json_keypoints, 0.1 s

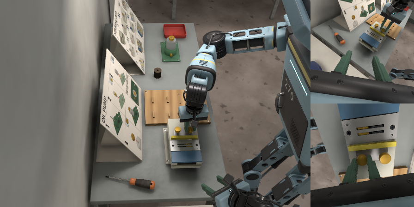R 451 -37 99, 1 1 -100, 99 11 1, 23. L 429 280 219, 37 -73 -58, -89 -46 0, 50. Base. Camera 667 791 1193, -5 -66 -75, -100 5 3
{"right": {"points": [450.7, -37.6, 219.4, 430.1, -39.1, 99.2, 472.9, -34.2, 99.5]}, "left": {"points": [383.6, 367.6, 287.8, 397.3, 264.2, 218.7, 459.7, 296.5, 218.5]}, "base": [0.0, 0.0, 0.000]}

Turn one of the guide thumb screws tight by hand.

{"right": {"points": [450.6, -37.5, 220.4, 441.4, -37.2, 100.3, 461.5, -36.1, 100.4]}, "left": {"points": [383.7, 367.5, 288.1, 397.4, 264.1, 219.0, 459.8, 296.5, 218.8]}, "base": [0.1, -0.1, 0.000]}
